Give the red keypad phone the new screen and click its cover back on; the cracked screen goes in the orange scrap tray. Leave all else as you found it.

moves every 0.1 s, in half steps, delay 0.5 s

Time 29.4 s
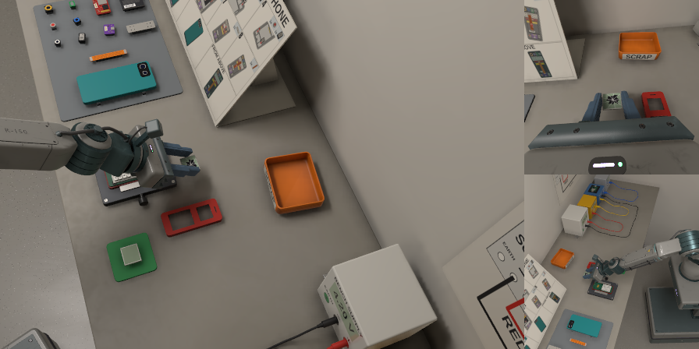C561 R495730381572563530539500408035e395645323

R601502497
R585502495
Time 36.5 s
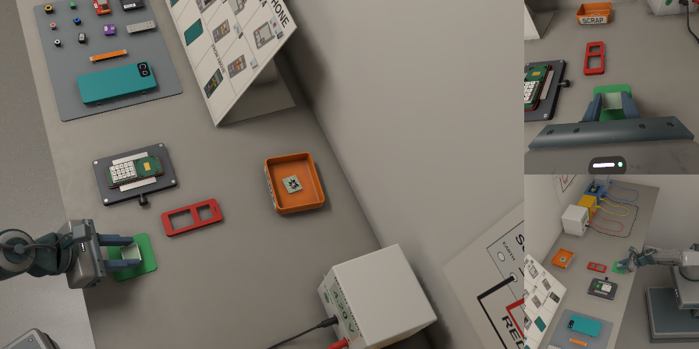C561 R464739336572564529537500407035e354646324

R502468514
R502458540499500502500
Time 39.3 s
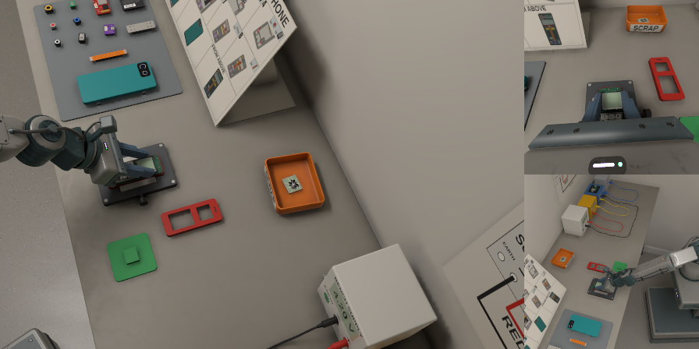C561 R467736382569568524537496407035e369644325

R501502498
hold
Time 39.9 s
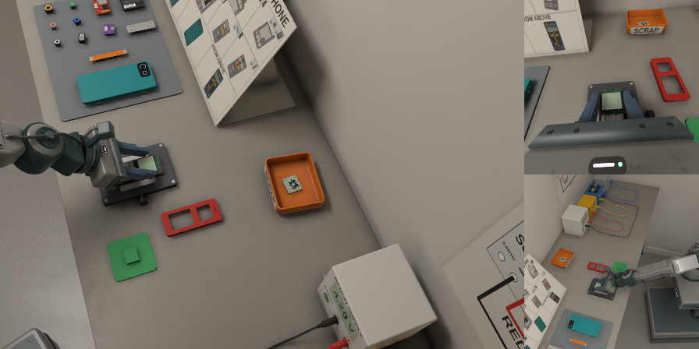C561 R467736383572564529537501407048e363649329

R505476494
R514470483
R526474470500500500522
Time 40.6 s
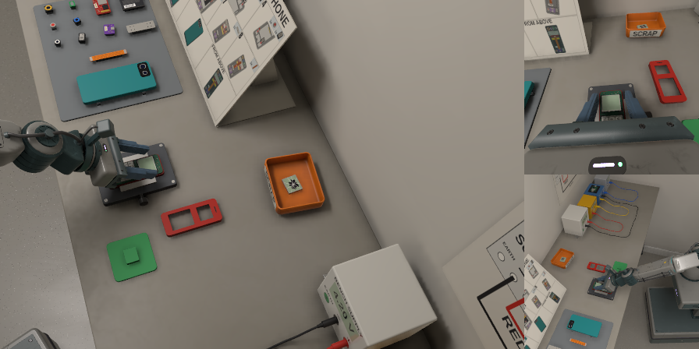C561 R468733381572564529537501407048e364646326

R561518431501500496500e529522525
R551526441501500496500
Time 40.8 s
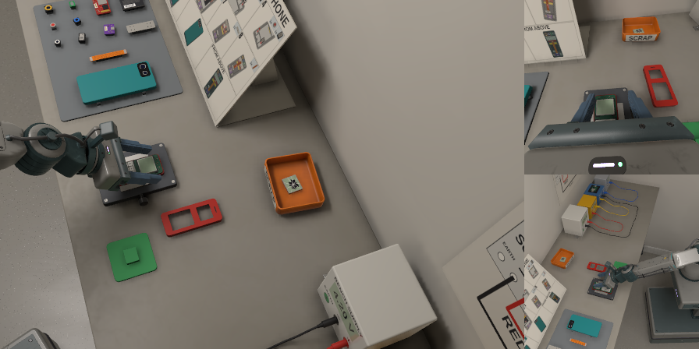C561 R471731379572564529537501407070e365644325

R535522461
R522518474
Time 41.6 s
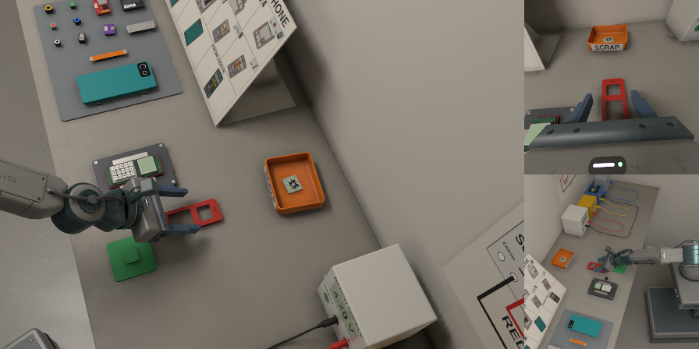C561 R490736357574560530537501407070e374650331

R504510501
R508518503
R508522503
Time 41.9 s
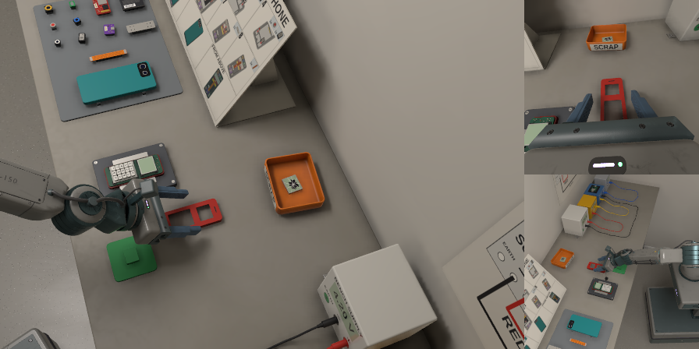C561 R490736357574560530537501407070e375650332

R506520502
R503514500
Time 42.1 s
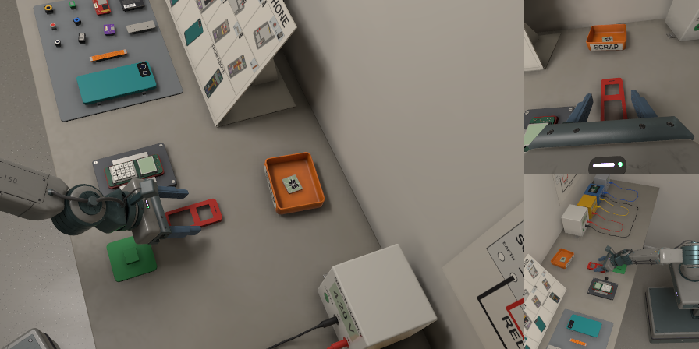C561 R490736357574560530537501407068e375650332

hold
hold
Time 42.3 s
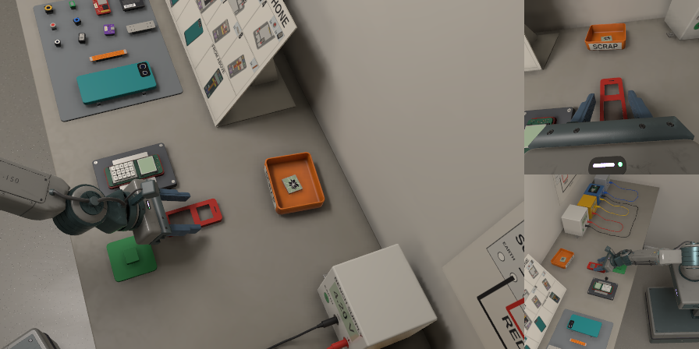C561 R490737357574560529536501407060e375651333

hold
R500500500500500500478
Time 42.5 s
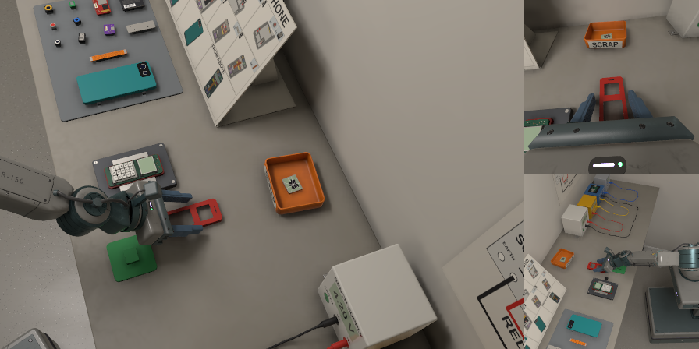C561 R491740357574560530536501407060e376653334

hold
hold
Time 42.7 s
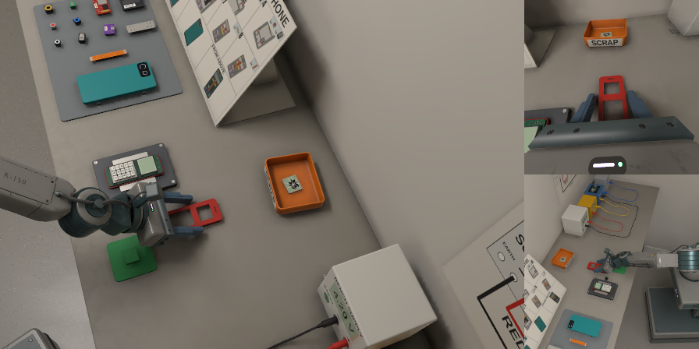C561 R491741357574560530536501407060e376655336

hold
hold
hold
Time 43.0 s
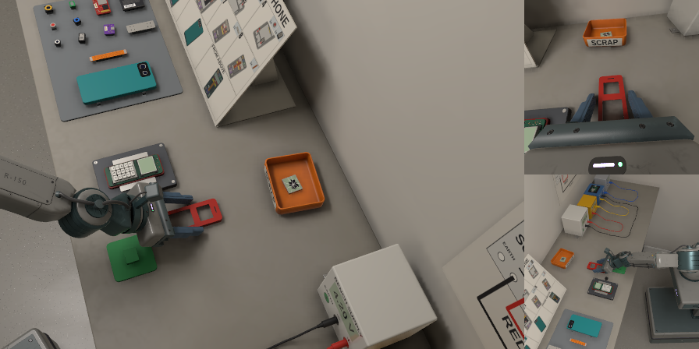C561 R491741357574560530536501407060e376655336

R496480502
R489458507
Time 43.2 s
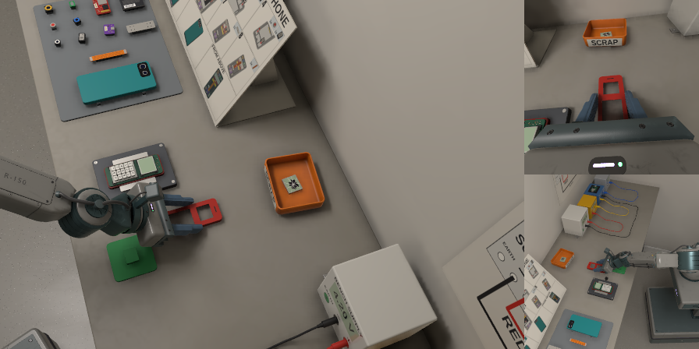C561 R491741357574560530536501407049e376655336

R466442524
R443446544
R421466560
R413486567
R410498570
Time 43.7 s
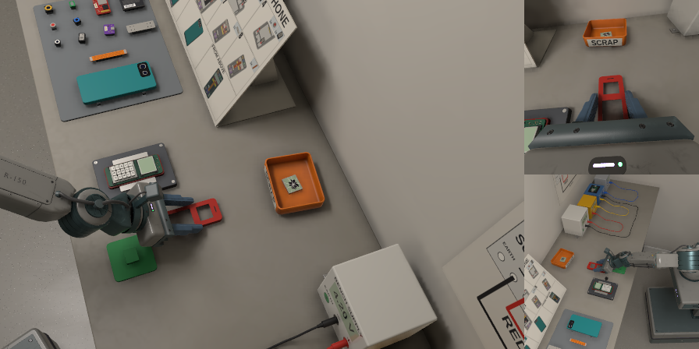C561 R491740358574560529536501407049e376654335

R413500567
R431506553
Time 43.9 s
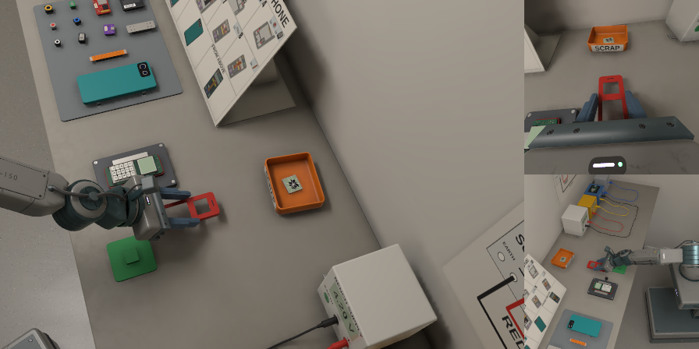C561 R487733360574560530536501407049e371647328

R452512536
R478514518
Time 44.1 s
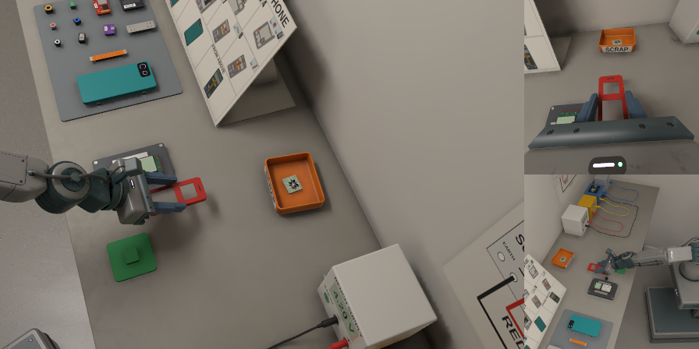C561 R481730365574560530536501407049e368646327

R492512507
hold
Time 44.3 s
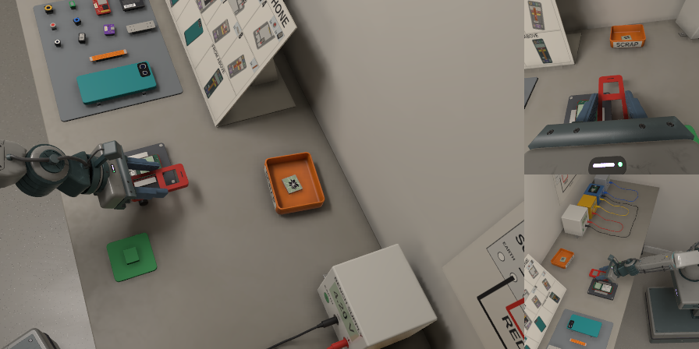C561 R470730374574560529536501407049e357647326

hold
hold
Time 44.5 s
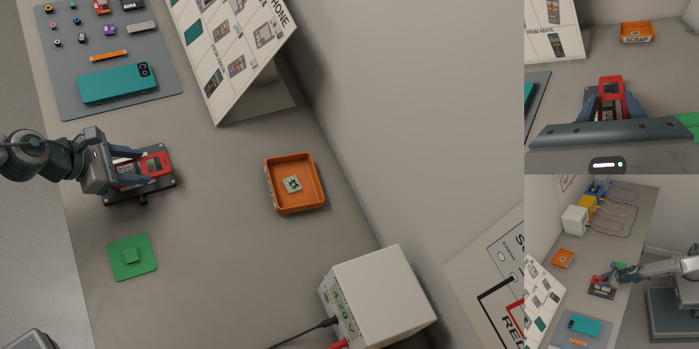C561 R464730378574560529536501407049e355647326

hold
hold
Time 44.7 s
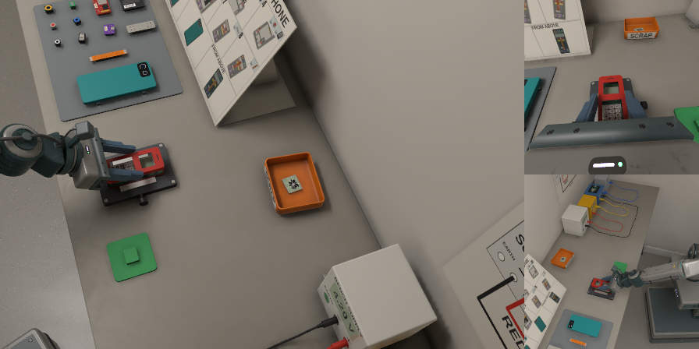C561 R461732380574560529536501407049e353649327

R498506499501500498500
R498514499
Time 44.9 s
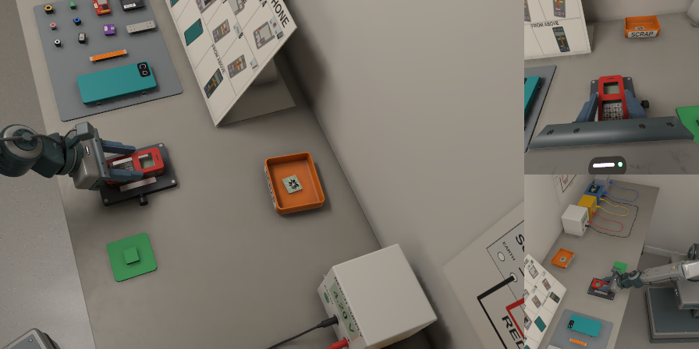C561 R461732381574560530536501407049e353649327

R498516499500500497500
R501514498
R500510497
R501510498
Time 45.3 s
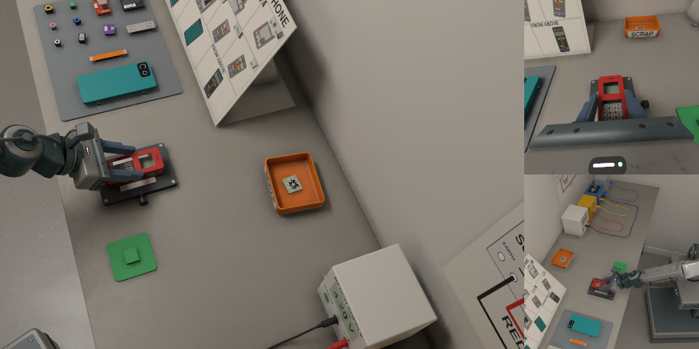C561 R461732380574560530536501407049e352650328

hold
hold
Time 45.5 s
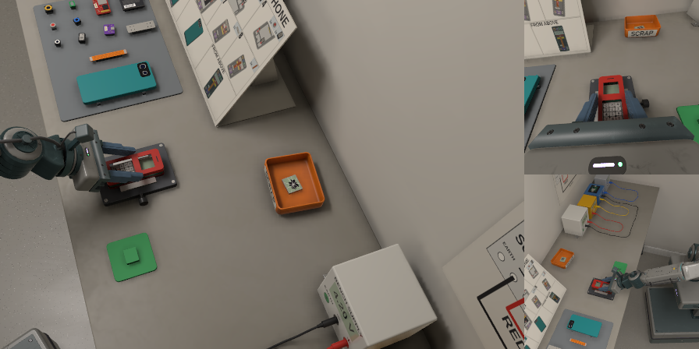C561 R461734380574560530536501407049e351651329

R501508498
R500512500
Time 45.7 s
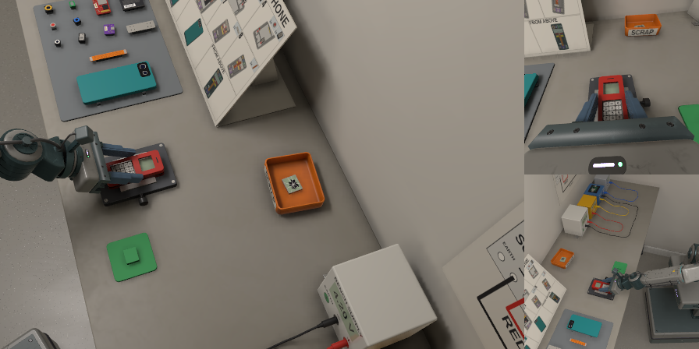C561 R461735380575559530536501407049e350653330

R500518500
R500522500
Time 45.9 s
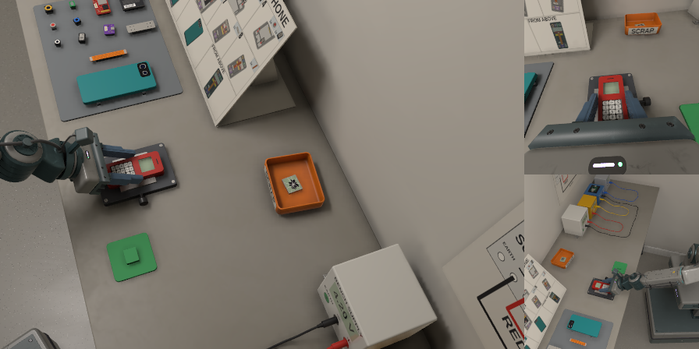C561 R461736380575559530536501407049e350654331

R501524498
hold
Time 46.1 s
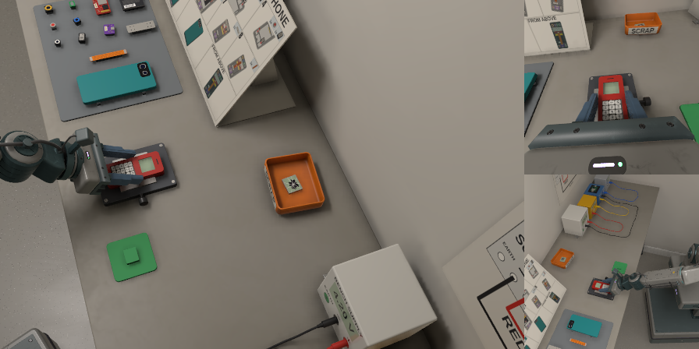C561 R461736380575559530536501407049e350654331

R501516498
R501508498
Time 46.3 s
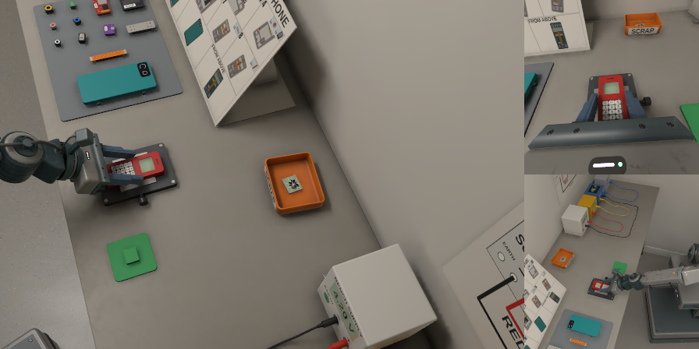C561 R461736380575559530536501407050e349655331

R501500498
R501494498
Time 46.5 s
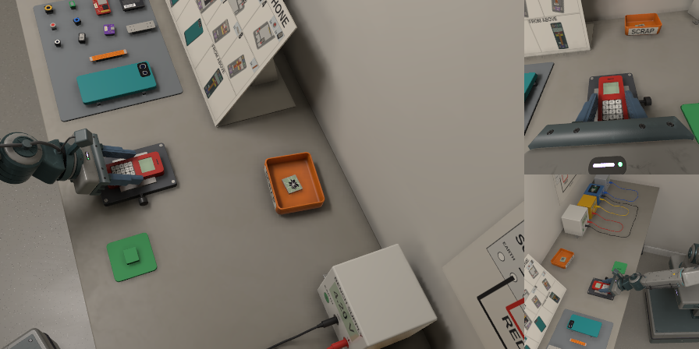C561 R461736380576558530536501407050e349656332

R501492498
hold
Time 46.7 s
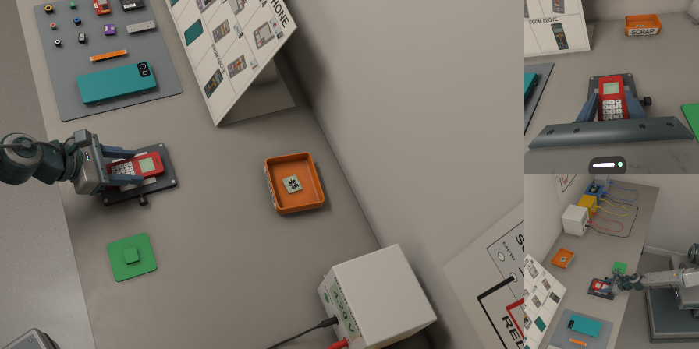C561 R461736380576558530536501407049e348657332

hold
hold
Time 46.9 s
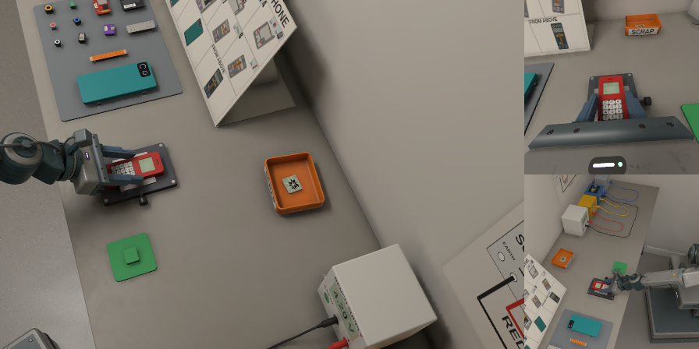C561 R461736380576558530536501407049e348656332

hold
R500492497501500498517
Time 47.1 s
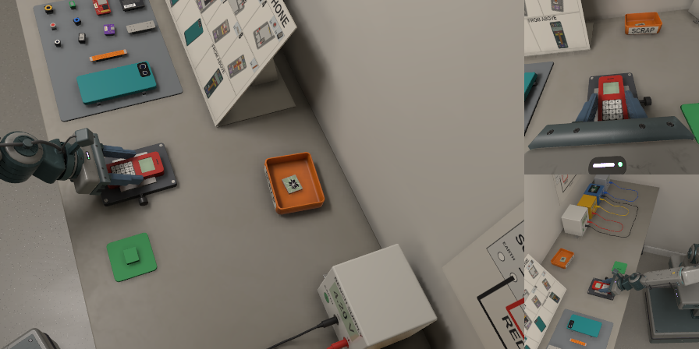C561 R461736380575559530536501407050e350654331

hold
hold
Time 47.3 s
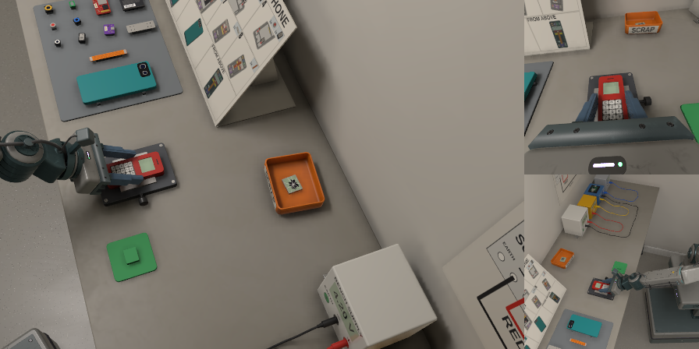C561 R461736380575560530536501407049e350654330

hold
R497494500
R491480495
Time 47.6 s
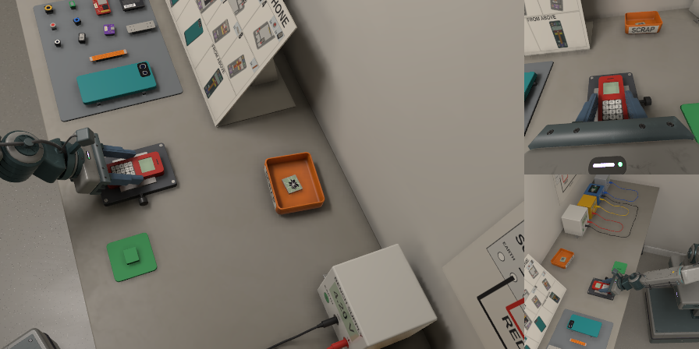C561 R461736380575560530536501407051e350654330

R477454490500500500524
R461428485
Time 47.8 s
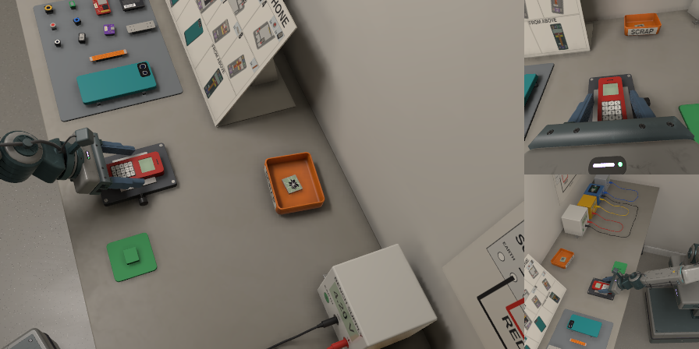C561 R461735380575559530536502407066e350653330

R451406482
R448400479
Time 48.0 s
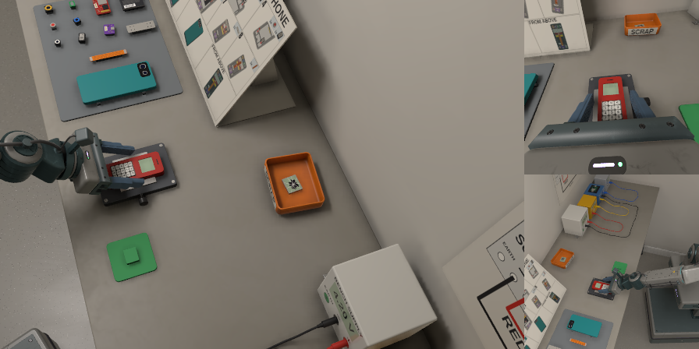C561 R461735380575559530536501407066e350653330

R456414481e493446408
R470440487e496466436
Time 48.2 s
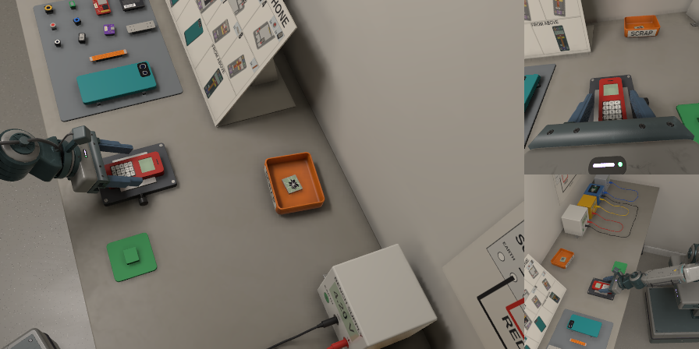C561 R460733380575559530536501407066e350652329

R484466495e499484466
Re500494487
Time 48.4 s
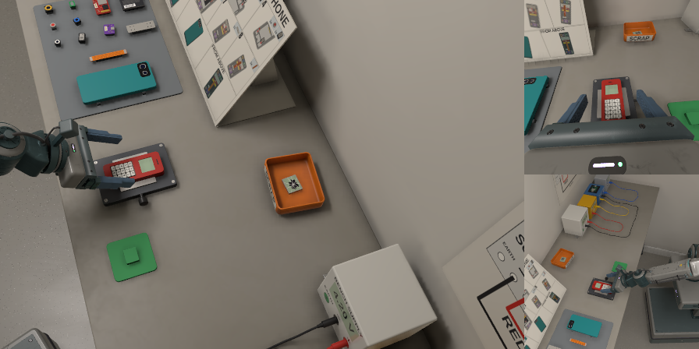C561 R455725378575559530536501407090e348646322

hold
hold
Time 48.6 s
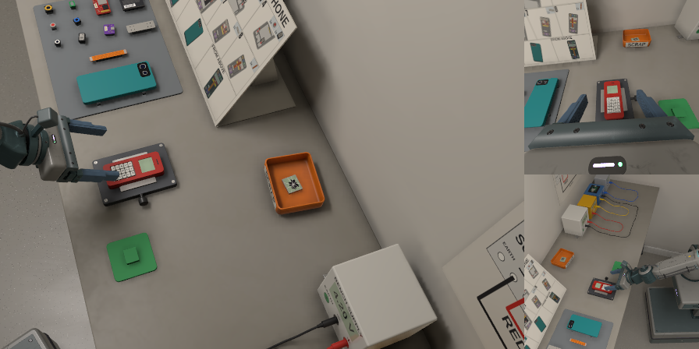C561 R449712375575559530536502407090e347636307

hold
hold
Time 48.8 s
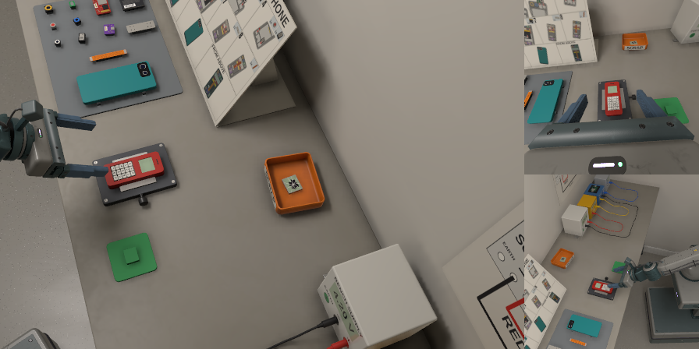C561 R447709375575559530536502407090e346635304

hold
hold
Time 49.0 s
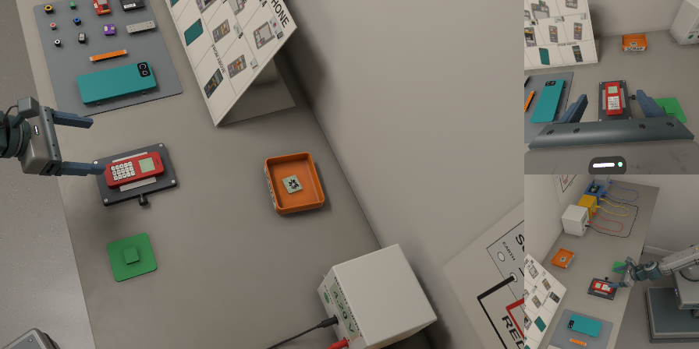C561 R447708375575559530536501407090e347634302

hold
hold
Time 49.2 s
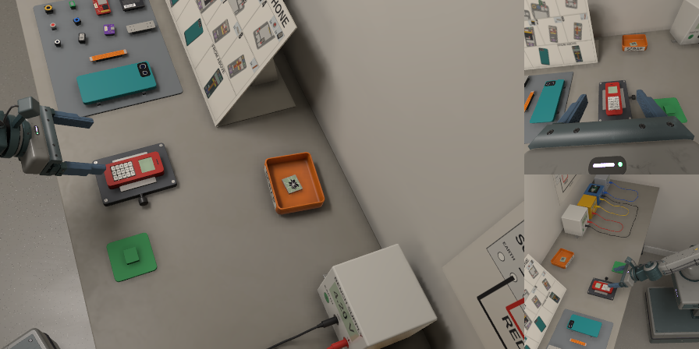C561 R447708375575559530536501407090e346634302

hold
hold
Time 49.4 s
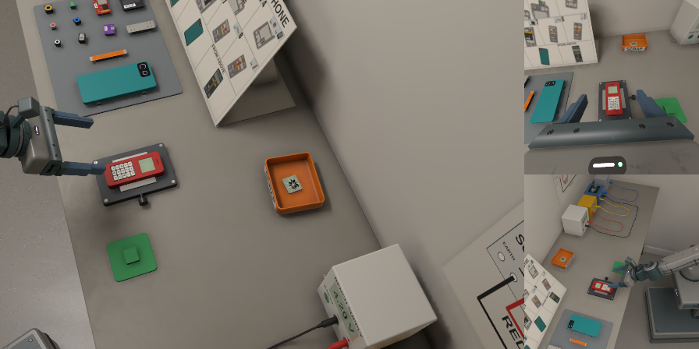C561 R447708375575559530536501407090e346634302

hold
hold
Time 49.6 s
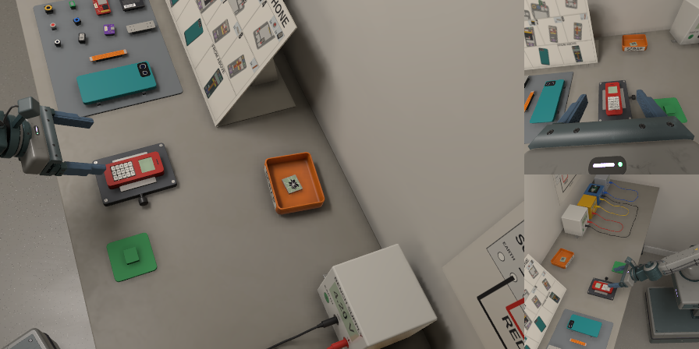C561 R447708375575559530536501407090e346634302

hold
hold
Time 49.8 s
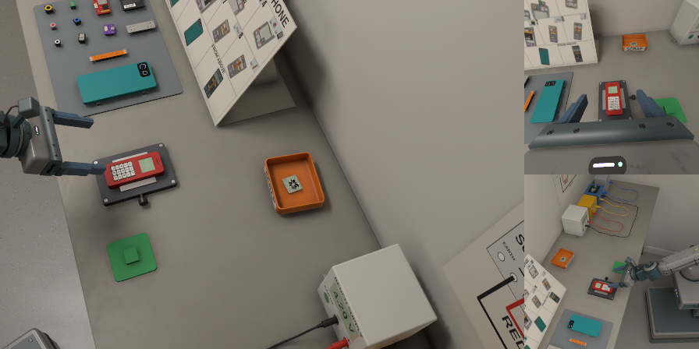C561 R447708375575559530536501407090e346634302

done
